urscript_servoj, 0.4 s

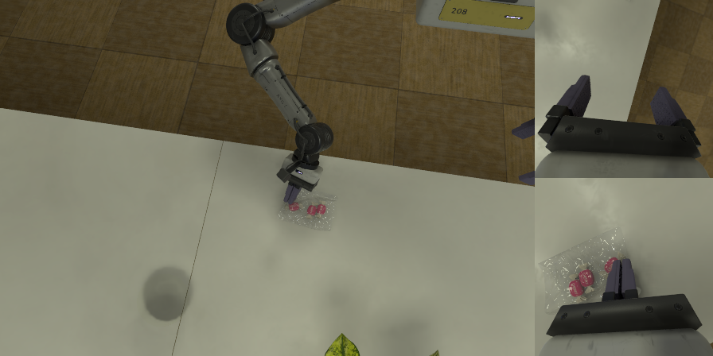R joints 21 61 -51 112 15 -64 -103, 485 -392 22, 61 -22 -76, -34 -94 0, 2. L joints 72 38 -60 119 -88 82 -7, 446 67 316, 3 -52 -85, -100 -8 2, 94. Torso joints 310. Base. Camera 969 -375 1160, -42 -7 -91, -16 99 0
servoj([0.3739, 1.0717, -0.8858, 1.9531, 0.2558, -1.1089, -1.7967]) # right
rq_move(251) # right
servoj([1.2622, 0.6603, -1.0490, 2.0823, -1.5437, 1.4336, -0.1260]) # left
rq_move(0) # left
set_torso([0.310])
set_base([0.000, 0.000, 0.0000])

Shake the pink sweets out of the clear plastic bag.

servoj([0.3828, 1.1285, -0.8733, 1.9517, 0.3126, -1.0730, -1.8188]) # right
rq_move(255) # right
servoj([1.2630, 0.6586, -1.0490, 2.0805, -1.5438, 1.4336, -0.1261]) # left
